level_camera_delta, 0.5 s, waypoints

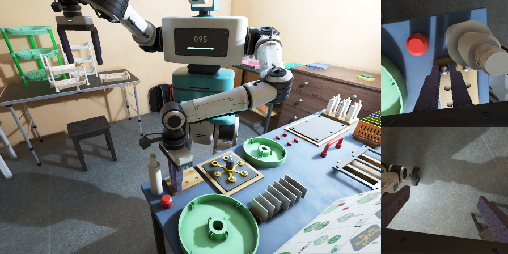R -446 175 856, 0 100 0, -98 0 21, 128. L -47 495 465, 0 100 0, -52 0 85, 18. Base. Camera 517, 0 50 86, 100 0 0

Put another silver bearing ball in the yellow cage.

L504486502500500500489 B500500500
